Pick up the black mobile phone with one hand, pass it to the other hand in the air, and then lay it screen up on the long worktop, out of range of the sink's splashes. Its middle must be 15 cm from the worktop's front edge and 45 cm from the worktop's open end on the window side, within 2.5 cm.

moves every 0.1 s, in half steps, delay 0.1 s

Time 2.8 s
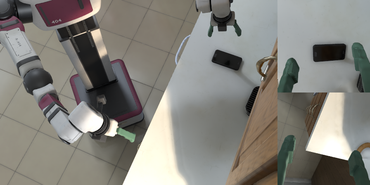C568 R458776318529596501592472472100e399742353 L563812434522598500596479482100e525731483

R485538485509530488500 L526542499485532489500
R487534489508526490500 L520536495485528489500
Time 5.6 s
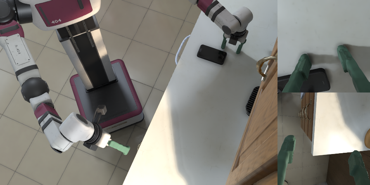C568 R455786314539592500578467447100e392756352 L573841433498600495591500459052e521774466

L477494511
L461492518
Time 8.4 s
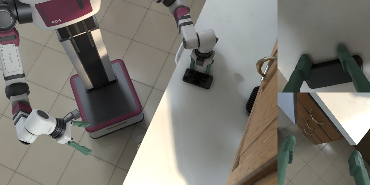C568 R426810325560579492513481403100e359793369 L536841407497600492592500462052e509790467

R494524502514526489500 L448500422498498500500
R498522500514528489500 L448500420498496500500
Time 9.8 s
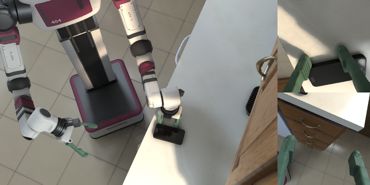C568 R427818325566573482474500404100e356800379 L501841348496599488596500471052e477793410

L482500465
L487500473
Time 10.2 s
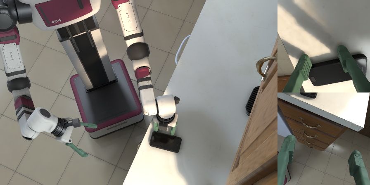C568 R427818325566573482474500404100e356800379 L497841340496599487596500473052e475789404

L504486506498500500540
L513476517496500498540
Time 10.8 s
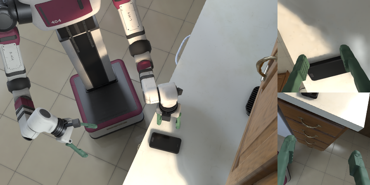C568 R427818325566573482474500403100e356800379 L502834345501598479597494475060e476794411

L565460557477498489500
L571462557480498491500
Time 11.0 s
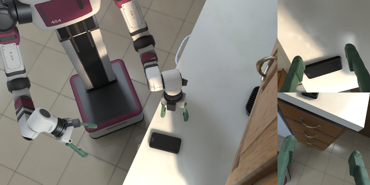C568 R427818325566573482474500403100e356800379 L509827353506595468596486477082e480798419

L573464557484498493500
L567470553488500493500
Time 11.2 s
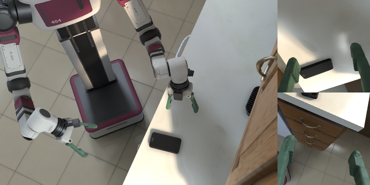C568 R427818325566572482474500403100e356800379 L517823359509592461596481479099e486800427

L558476547490500494500
L544482534
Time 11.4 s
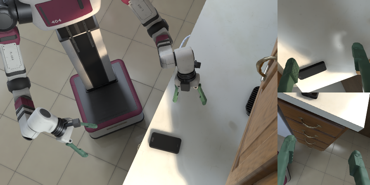C568 R427818325566573482474500403100e356800379 L525820365512590457595478480100e494800436

L529488523498500500500
L515494511
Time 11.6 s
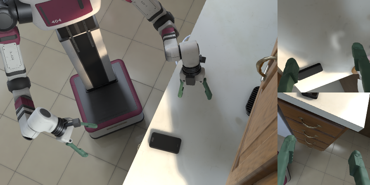C568 R427818325566573482474500403100e356800379 L529818369512589456595477480100e500798443

L504498504
hold
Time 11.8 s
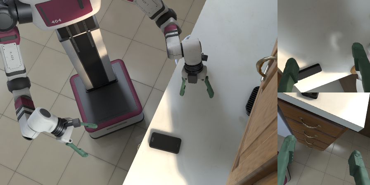C568 R427818325566573482474500403100e356800379 L530818369512589455595477480100e502796445

hold
hold
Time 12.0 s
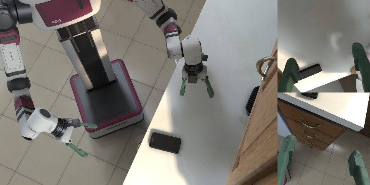C568 R427818325566573482474500403100e356800379 L530818369512589456595477480100e502796445

hold
L502498500
R500498500e500508496 Le506506500
Re500512492 Le510512500
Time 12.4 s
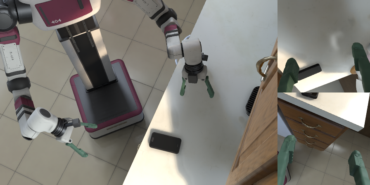C568 R427818325566573482474500403100e356800379 L530818369512589456595477480100e502796445

Re500516490 Le510514498
Re499516488 Le512514497
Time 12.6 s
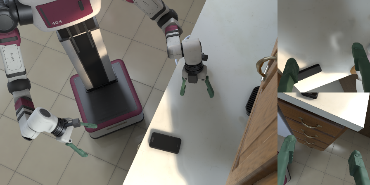C568 R427818325566573482474500404100e356802378 L530818369512589456595477480100e503797445

Re499518486 L500498500e516514497
Re499520484 Le518516495
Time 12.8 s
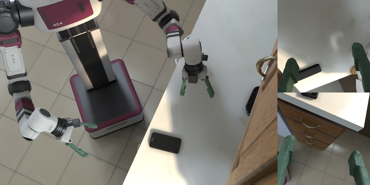C568 R427818325566573482474500404100e356803377 L530818369513589456595477481100e505799445

Re499522482 Le520518495
Re499524480 Le522518495
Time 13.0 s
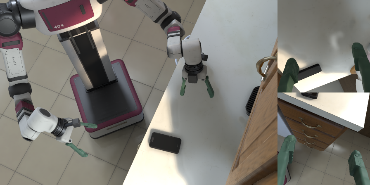C568 R427818325566573482474500404100e356806375 L530818369513589456595477481100e507801444

Re499524478 Le524516495
Re499524478 Le524516495
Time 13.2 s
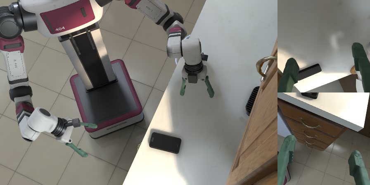C568 R427818325566573482474500404100e356808373 L530818369513589455595477481100e509803444

Re501522478 Le524514495
Re501520478 Le522512495
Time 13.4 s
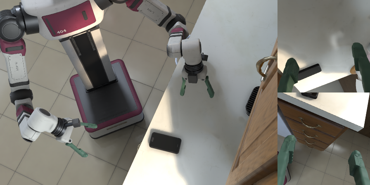C568 R427818325566573482474500404100e355811371 L530818369513589455595477481100e512804443

Re501520478 Le522512495
Re501520478 Le522512495
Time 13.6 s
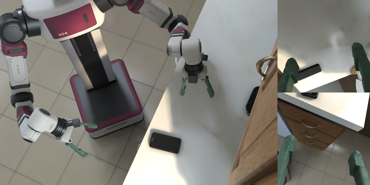C568 R427818325566573482474500404100e356813368 L530818369513589456595477481100e514806443

Re501520478 Le522510495
Re503518478 Le520510495
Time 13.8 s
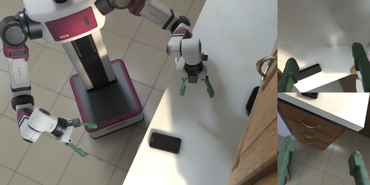C568 R427818325566572482474500404100e356816366 L530818369513589456595477481100e517807442

Re503516478 Le520510495
Re503516480 Le518508495
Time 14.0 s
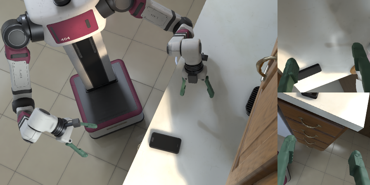C568 R427818325566573482474500404100e356818363 L530818369513589456595477481100e519808442

Re503514482 L500500500e514508495
R500500500e501512486 Le512506497
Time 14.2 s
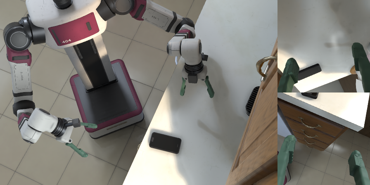C568 R427818325566573482474500404100e356819361 L530818369513589456595477481100e521809441

R500502500e502510490 Le508506498
Re502508492 Le506504498
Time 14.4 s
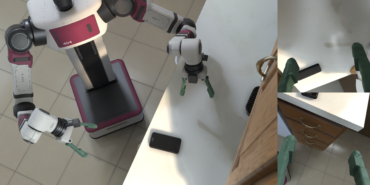C568 R427818325566573482474500404100e356821359 L530818369512589455595477481100e522810441

hold
Re500504496 L500502500e502504500
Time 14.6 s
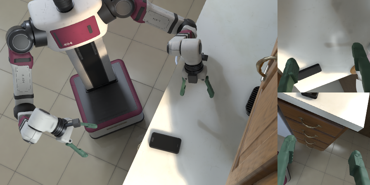C568 R427818325566573482474500404100e357821358 L530818369512589456595477480100e523810440

hold
hold
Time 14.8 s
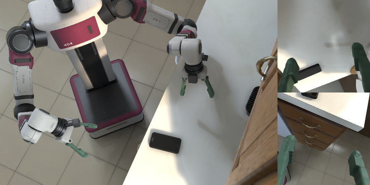C568 R427818325566572482474500403100e357822358 L530818369512589456595477480100e523810440

hold
hold
R512500491502502498500
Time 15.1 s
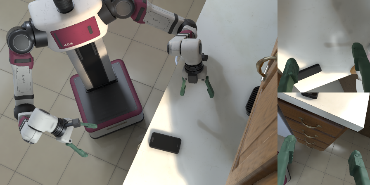C568 R427818325566573482474500403100e357822358 L530818369512589456595477480100e523810440

R527500481504504496500
R550498468506508496500
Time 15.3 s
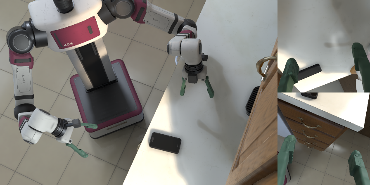C568 R428818324567572482473500404100e358822358 L530818369512589455595477480100e523811440

R572498458508510496500
R590500460508510498500
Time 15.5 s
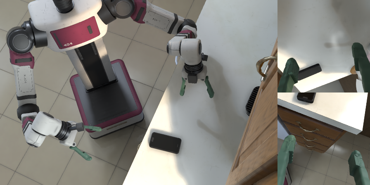C568 R433818321567571482471503404100e362820357 L530818369512589456595477480100e523811440

R599504467508508500500 L500500500
R601510481508506504500
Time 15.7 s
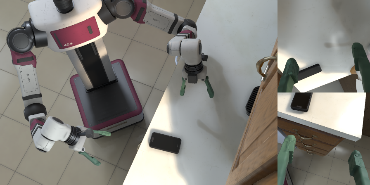C568 R443818316567572482468507406100e371818356 L530818369512589456595477480100e523811440

R602516495506504508500
R601522511505500512500
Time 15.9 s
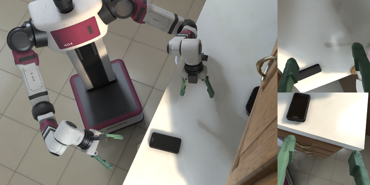C568 R454819314566573484466510407100e381813355 L530818369512589456595477481100e523811440

R597528525503498514500
R592532540499494518500
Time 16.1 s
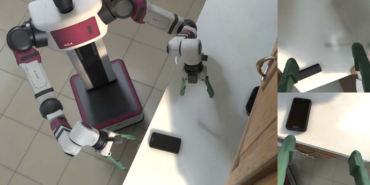C568 R465822315563577485465511407100e390808356 L530818369513589456595477481100e523811440

R584536548497492520500
R569534553495492520500
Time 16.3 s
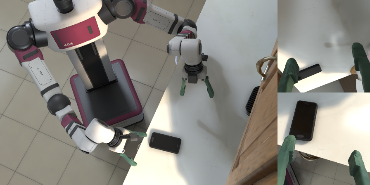C568 R476826319558581487467509406100e399804359 L530818369512589456595477481100e523811440

R553532552495490518500
R536524538497492512500
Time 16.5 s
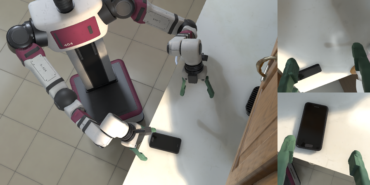C568 R484830325551585488469505405100e406799362 L530818369512589456595477481100e523811440

R521516525496496508500
R509506512498498504500
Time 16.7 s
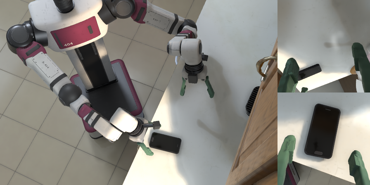C568 R488833330547587488472502404100e410796365 L530818369512589456595477481100e523811440

R500502504
R498500500
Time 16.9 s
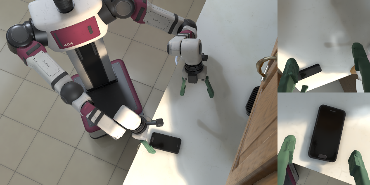C568 R489834331545588488473500404100e412795366 L530818369512589456595477480100e523811440

hold
R500500500
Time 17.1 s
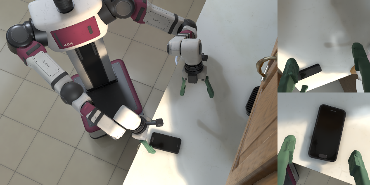C568 R489834331545588488473500404100e411795366 L530818369512589456595477480100e523811440

R504506498
R508514494
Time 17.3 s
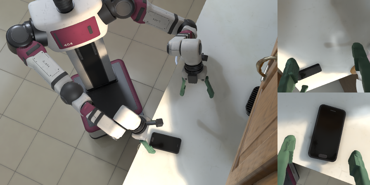C568 R489834331545588488473500404100e411795366 L530818369512589456595477480100e523811440

R508520494
R504522496498500500500
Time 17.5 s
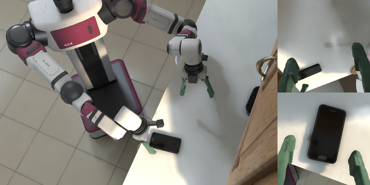C568 R490835330545588488473500404100e412793366 L530818369512589456595477480100e523811440

R502518498
R500512498
